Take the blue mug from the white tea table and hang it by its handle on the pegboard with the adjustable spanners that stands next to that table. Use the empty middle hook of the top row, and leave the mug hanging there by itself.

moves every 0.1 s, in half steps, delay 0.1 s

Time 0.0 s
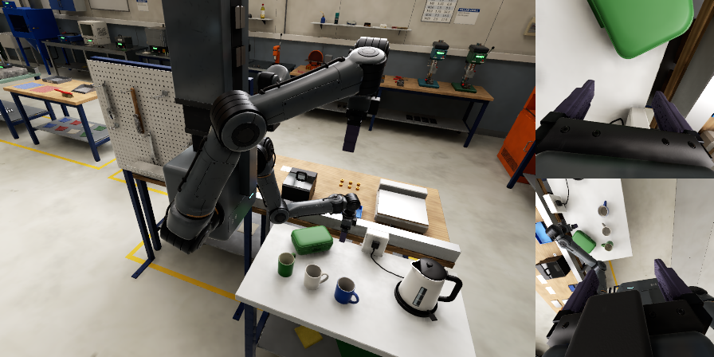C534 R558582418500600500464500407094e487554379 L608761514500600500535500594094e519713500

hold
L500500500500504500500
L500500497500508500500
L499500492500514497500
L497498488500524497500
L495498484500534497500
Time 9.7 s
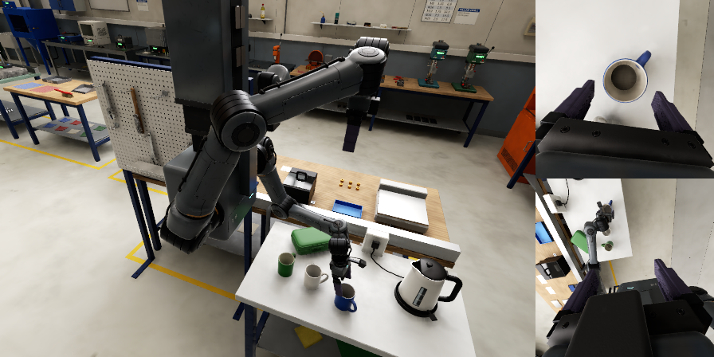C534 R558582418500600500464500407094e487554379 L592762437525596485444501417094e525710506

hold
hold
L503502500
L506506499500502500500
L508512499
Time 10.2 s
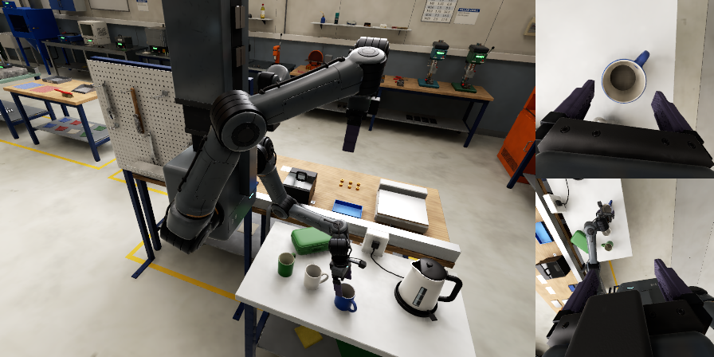C534 R558582418500600500464500407094e487554379 L592762436524596485443501418094e526710506

L510520497499502502500
L511526496
L511530496498502499500
L509536494
L509540494
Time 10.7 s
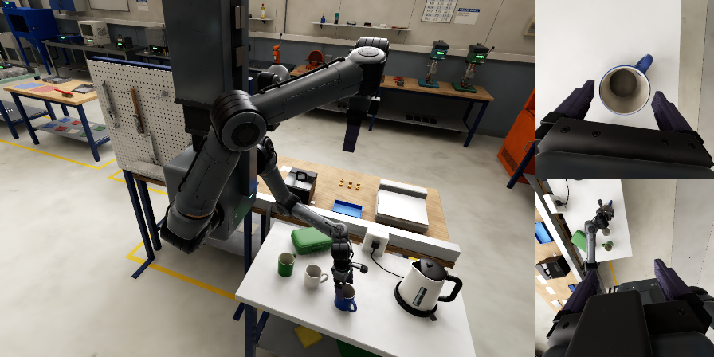C534 R558582418500600500464500407094e487554379 L595769435524596483442500419094e530708509

L512542491500500500500
L510542493
L510538493e506498492
L509534494
L504524495
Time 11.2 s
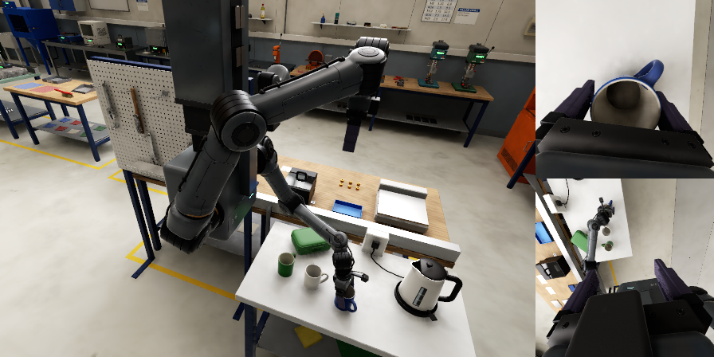C534 R558582418500600500464500407094e487554379 L598781433523596484441500419094e534706508

L504514498
hold
L500502500
L500500500
L500500500500500500460
L500500500500500500460
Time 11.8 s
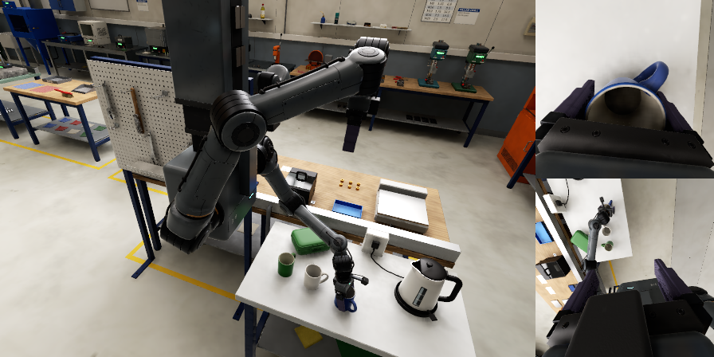C534 R558582418500600500464500407094e487554379 L598783433524596483442500419094e534706508

L500500500500500500460
L500500500500500500460
L500500500500500500490
L500500500500500500490
L500500500500500500490
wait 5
L500496500
L500490500
L502474501
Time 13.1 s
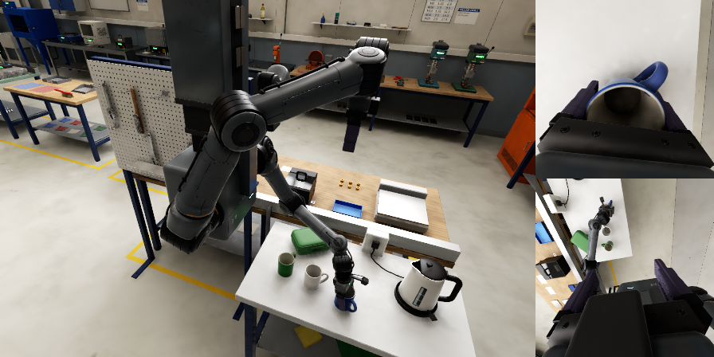C534 R558582418500600500464500407094e487554379 L598783433524596484441501419082e534706508

L502460501
L503444500498500499500
L503432500497498498500
L504418501495496496500e482510494
L503406502492496494500e476514485
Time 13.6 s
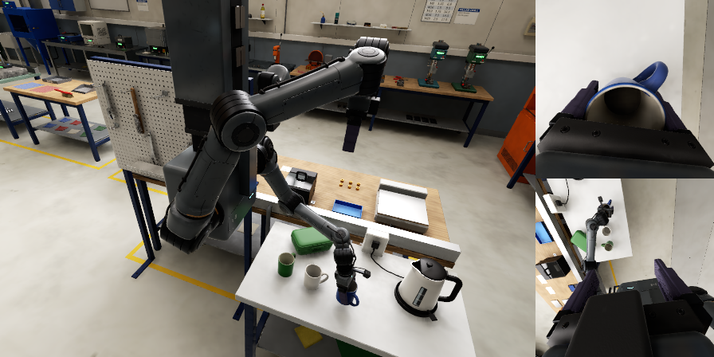C534 R558582418500600500464500407094e487554379 L598771433525595482442500419082e533706509

L504398501489494492500e478514483
L509394502487492488500e478512479
L510392503484492485500e477512478
L509394504480490483500e480510477
L511392506478490483500e484508478
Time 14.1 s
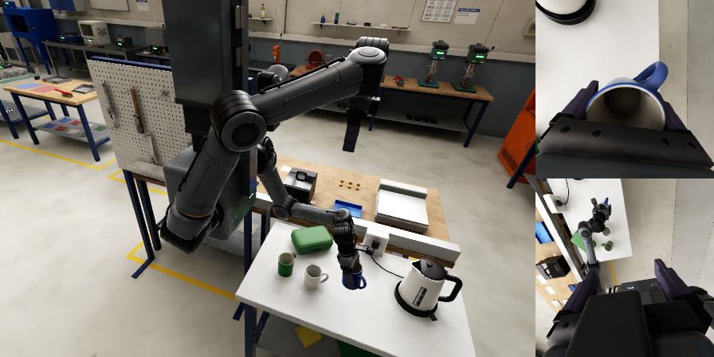C534 R558582418500600500464500407094e487554379 L600740434538588472448496415082e525710503

L512392504478490483500e502500491
L514390505476490482500e536480545
L512390507476490482500e555468579
L513390510473490482500e551462581
L512390507473492482500e544458581
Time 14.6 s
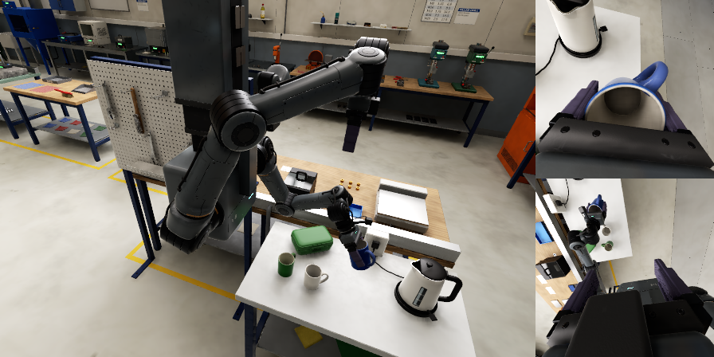C534 R558582418500600500464500407094e487554379 L603713436554574460454486412082e531707511

L513390510473492482500e540452583
L513388512472492481500e532450577
L512390511470494483500e513468552
L512388511469494481500
L513388512469494481500
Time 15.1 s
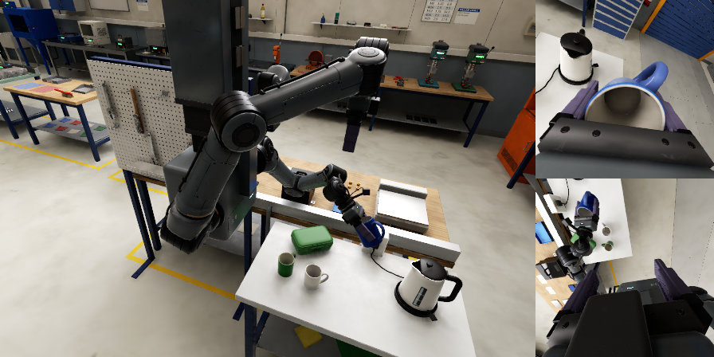C534 R558582418500600500464500407094e487554379 L607680439569549447457469415082e540695531

L514390515469494481500
L515388516467496480500e486514495
L512386517464496481500e484524485
L512388517463498479500
L514388518463498479500
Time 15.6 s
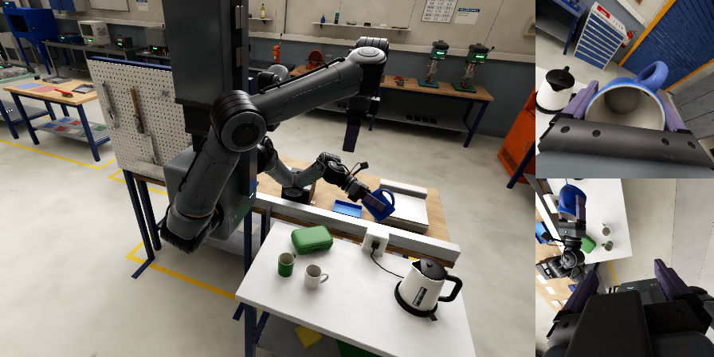C534 R558582418500600500464500407094e487554379 L610652443577521440454453425082e538696530

L511396518463498479500
L510408517466500482500
L506424515471500485500e494520458
L506438512477500488500
L505458506483502490500
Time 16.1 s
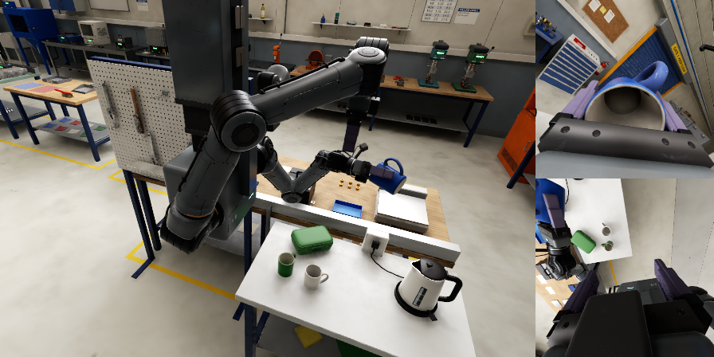C534 R558582418500600500464500407094e487554379 L613625448578487439445440442082e536701522

L504472505489502494500
L500486503494500498500
hold
hold
hold
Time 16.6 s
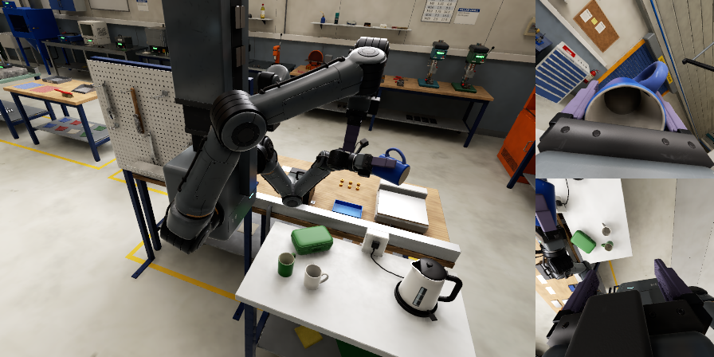C534 R558582418500600500464500407094e487554379 L613619449577478440442437448082e536702518

hold
B496498503
B489495508
B481491514
B474487519
B467483524
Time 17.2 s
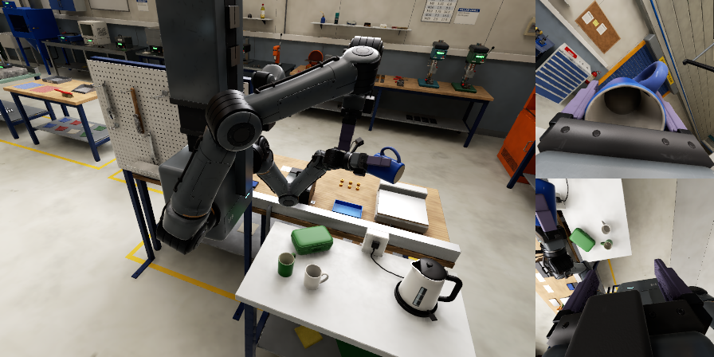C534 R554582420500600500467500406094e483554380 L609619452579478442443437447082e529702519

B461479528
B456476532
B451474536
B447472540
B444470542
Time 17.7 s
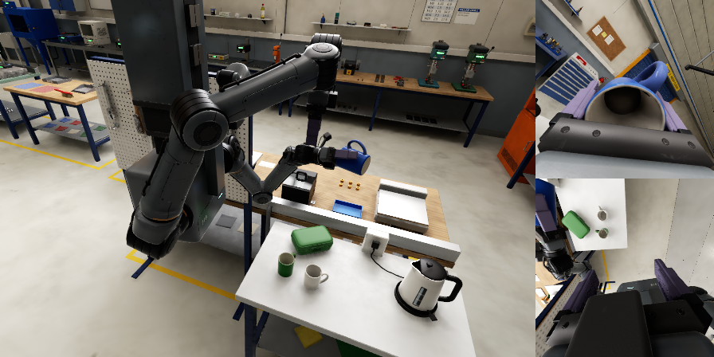C534 R531582427500600500478500403094e465554378 L581619464585478451450437441082e495702523

B442469543
L501498498 B440468544
B439467545
B440467545
B442468544
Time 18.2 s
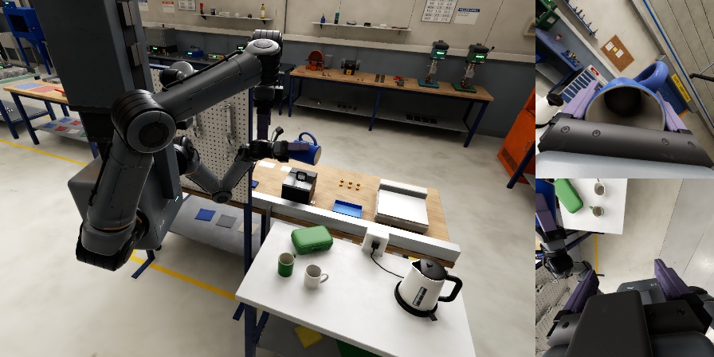C534 R492582432500600500496500400094e435554372 L535619479592478468462437432082e435702519

B444470542
B447472539
B451474536
B456477533
B461480529
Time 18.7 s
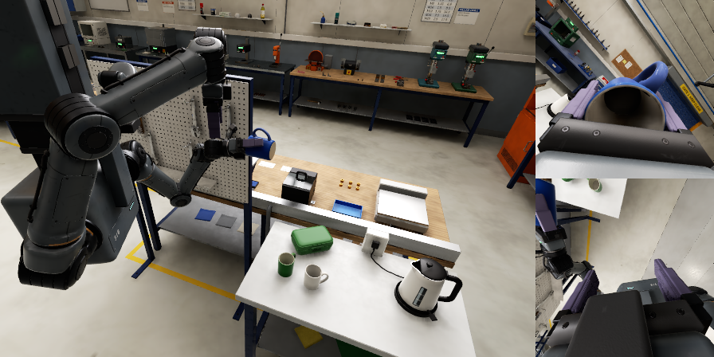C534 R463582431500600500510500401094e417554365 L499619483596478481472437428082e399702511

B467483524
B474487519
B482490514
L502498501501500498500 B489494508
B496499504
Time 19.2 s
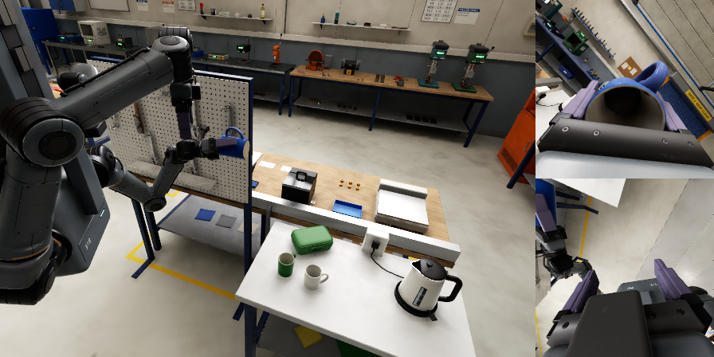C534 R445582429500600500519500402094e404554358 L476619484597478490478437425082e373703501

B496505506
B490512513
B482519523
B474526532
B468532540
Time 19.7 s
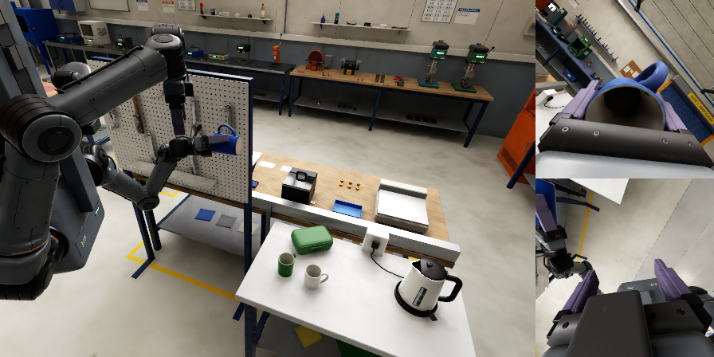C534 R438582436500600500523500403094e401554364 L467619492597478494481438424082e364703506

B463537546
B459541551
B455544555
B453546558
B453546559
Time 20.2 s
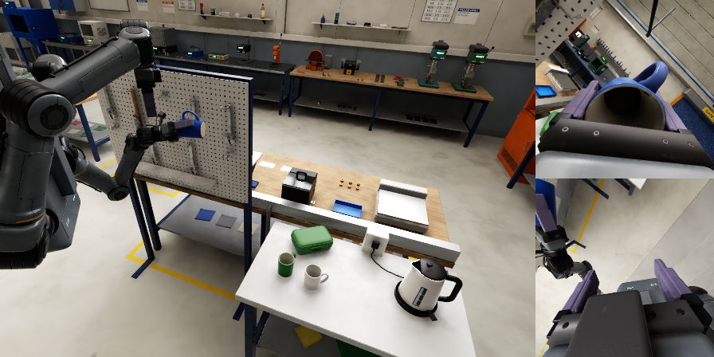C534 R405582467500600500541500409094e381554389 L422619527597478512495438422082e318703522

B454545558
B456543555
B459541552
B463537547
B468532540
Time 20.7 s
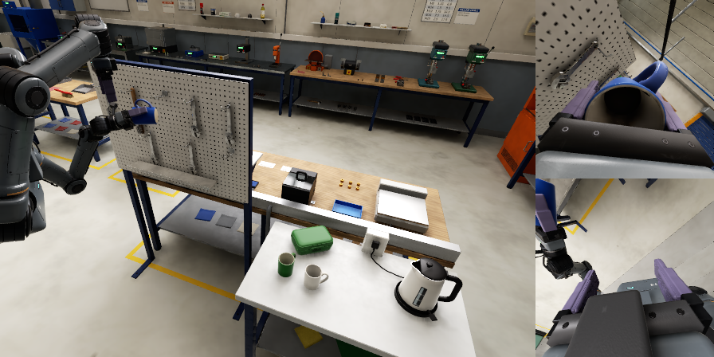C534 R358582495500600500560500420094e352554414 L362619558592478533512438423082e262703530

L503498500 B474526533
B481520525
B488512516
B495505506
hold
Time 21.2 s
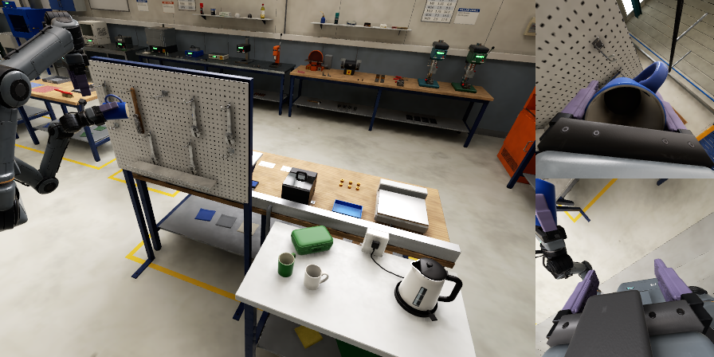C534 R331582505500600500569500427094e335554424 L327619568587478543522438425082e231702529

hold
hold
hold
L506498502497504500500
L515496504494508501500
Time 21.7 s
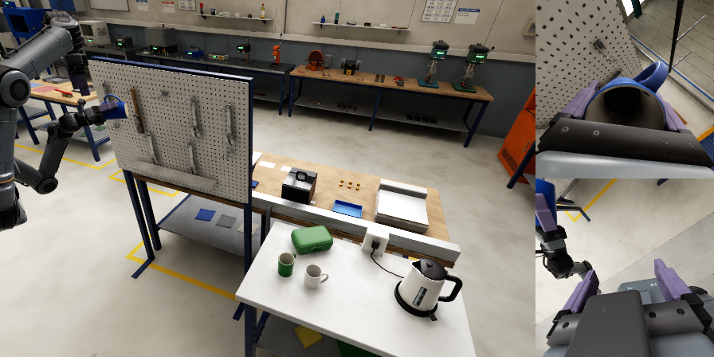C534 R331582505500600500569500427094e335554424 L328619568588478543521437425082e232702529

L527494508491512498500
L537494508487516498500
L544492511484522501500
L549492512482524501500
L549490512482524501500
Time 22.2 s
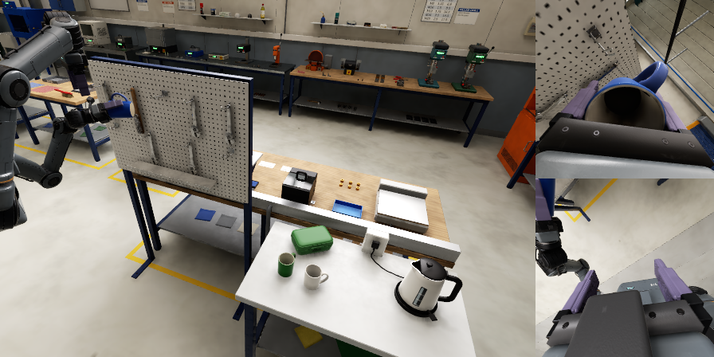C534 R331582505500600500569500427094e335554424 L336618570593482533511430429082e236697536

L548492509483524500500
L549490512481524498500
L549490512481524498500
L547490511483524500500e543468520
L545492514484522501500e541470516
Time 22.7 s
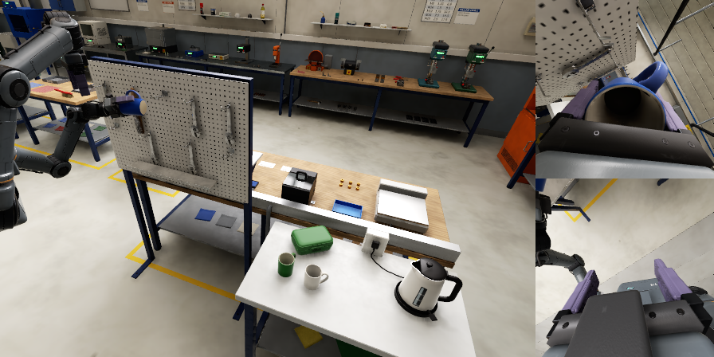C534 R331582505500600500569500427094e335554424 L350615573598485513496419442082e245688545

L540496520486516502500
L535500524489510502500
L527506528493506500500
L520508530494502501500
L515510529
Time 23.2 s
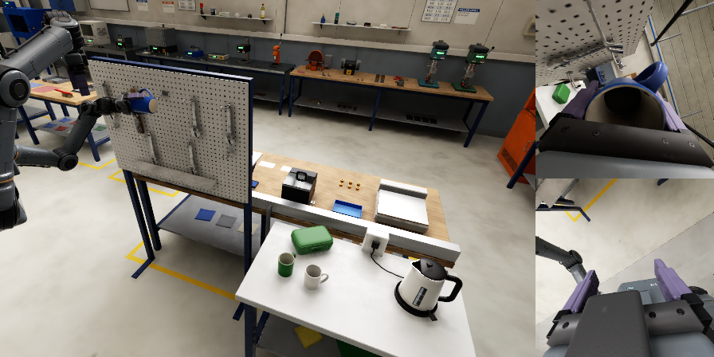C534 R331582505500600500569500427094e335554424 L361616580599487500489412454082e254679549

L514510525
L509510522498500499500
L507512520
L507514518
L505514516503498500500
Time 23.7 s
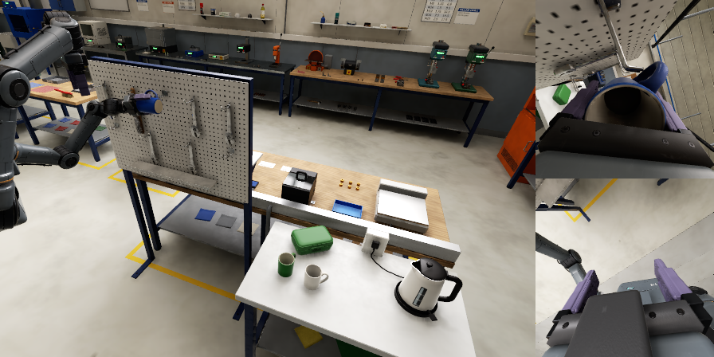C534 R331582505500600500569500427094e335554424 L364619586599487500489411455082e255678550

L505514516506498499500
L505514516510500497500
L507512518514498495500
L506512519516494495500
L507508520521490496500
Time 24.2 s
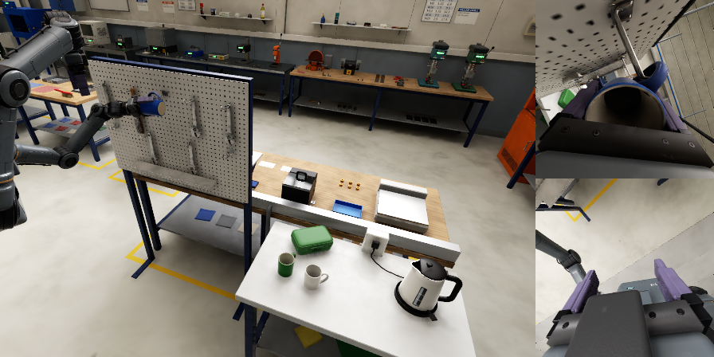C534 R331582505500600500569500427094e335554424 L365623590599486501488415449082e254678550

L506506522524488495500
L507506520525488496500e501506496
L508508519527490498500
L507508518524492498500
L505506516521494498500
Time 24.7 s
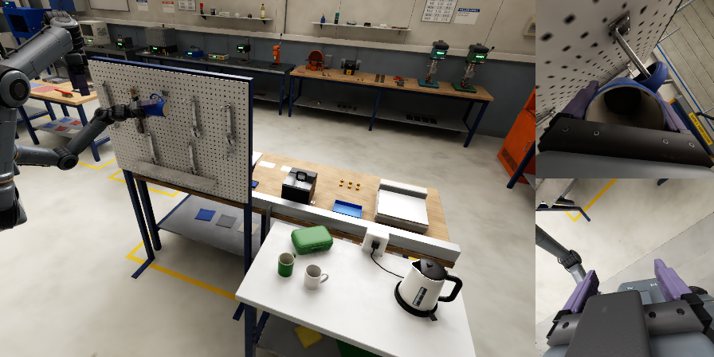C534 R331582505500600500569500427094e335554424 L368626596598481507492431428082e253679549

L503506510514498501500
L502502507510500500500
hold
hold
hold
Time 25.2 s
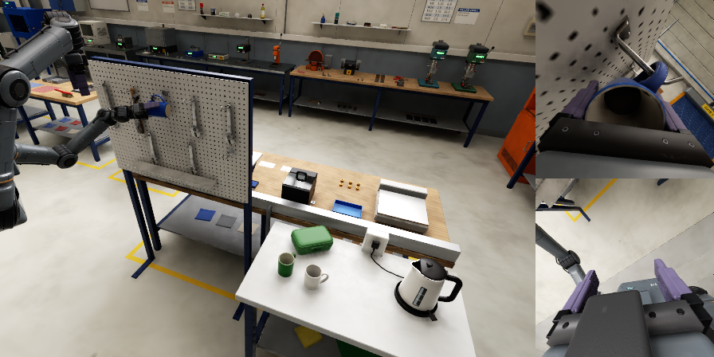C534 R331582505500600500569500427094e335554424 L368627598598480506493439421082e252678550

hold
hold
hold
L501498498
hold
hold
hold
L502500501500500500512
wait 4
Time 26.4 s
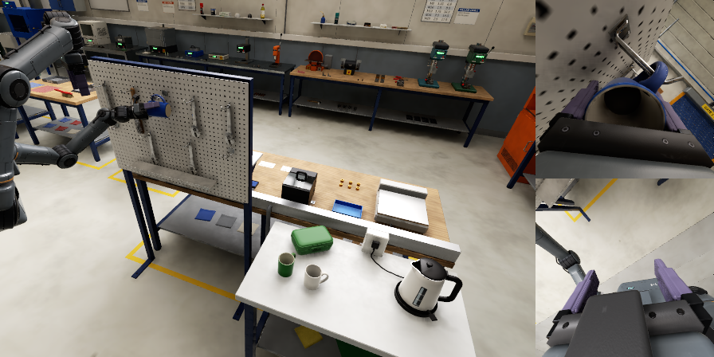C534 R331582505500600500569500427094e335554424 L368627598598481506493439421082e252678550

hold
L498502499
L494502498
L488504499
L481506498
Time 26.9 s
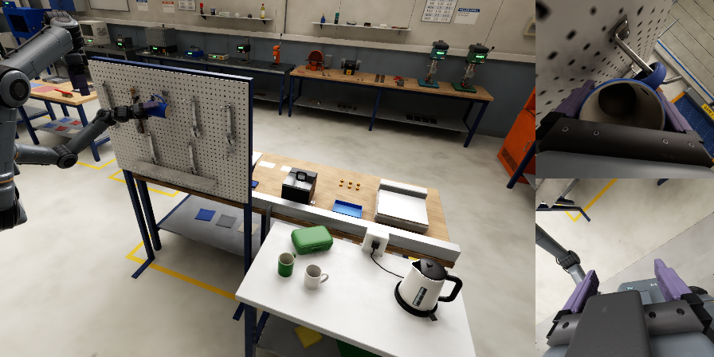C534 R331582505500600500569500427094e335554424 L368627598598481506493439421094e252678550

L472510497
L468516493
L464522488
L460528483
L458532476e462534477
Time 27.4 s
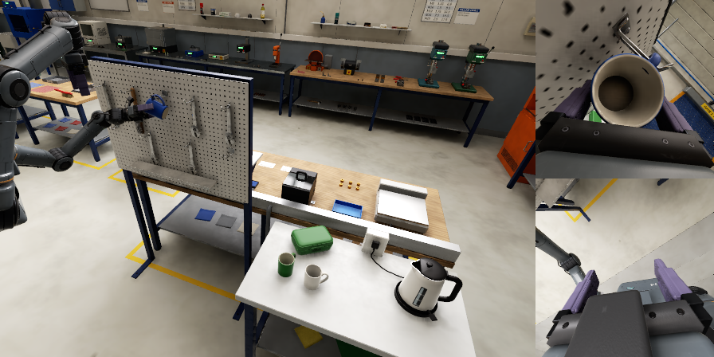C534 R331582505500600500569500427094e335554424 L360631596598481506493439421094e245683548

L458534466e462538471
L459532454e458540466
L458526443e455540463
L456518432e456538459
L456512422500502500500e457536455
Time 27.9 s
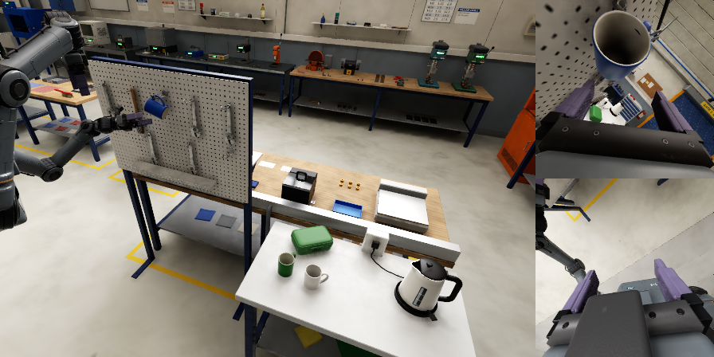C534 R331582505500600500569500427094e335554424 L348639585598481507493439421094e233694540

L459508421
L465508431
L473506447
L482504464
L490502480
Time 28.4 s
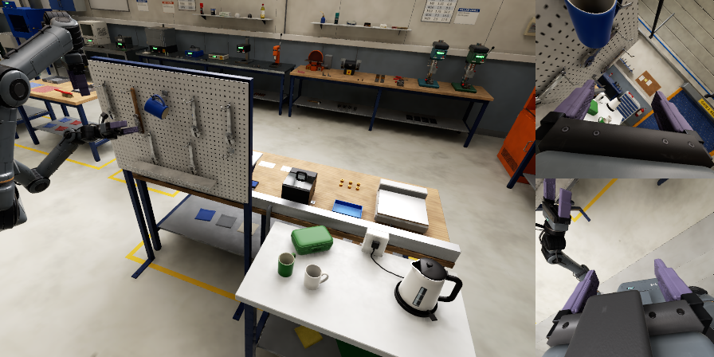C534 R331582505500600500569500427094e335554424 L338642566598481506493439421094e222702528

hold
hold
hold
hold
hold
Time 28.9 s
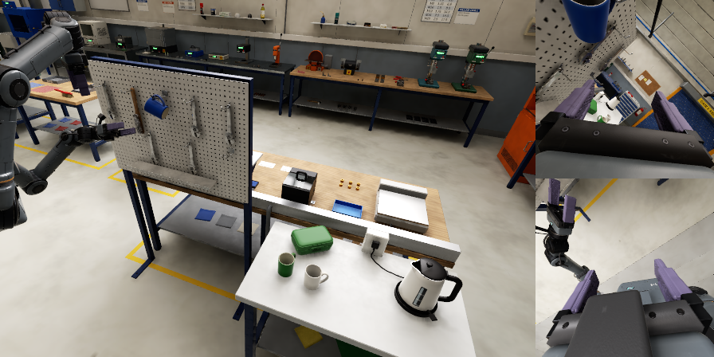C534 R331582505500600500569500427094e335554424 L337642563598481506493439421094e220703527

hold
hold
hold
hold
hold
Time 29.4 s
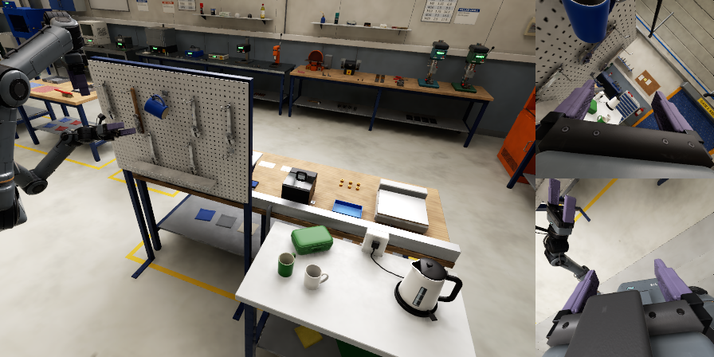C534 R331582505500600500569500427094e335554424 L337642563598481506493439421094e220703527

hold
hold
hold
hold
hold
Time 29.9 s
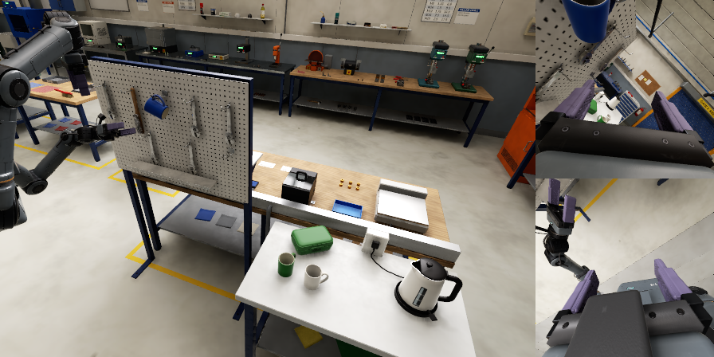C534 R331582505500600500569500427094e335554424 L337642563598481506493439421094e220703527

done
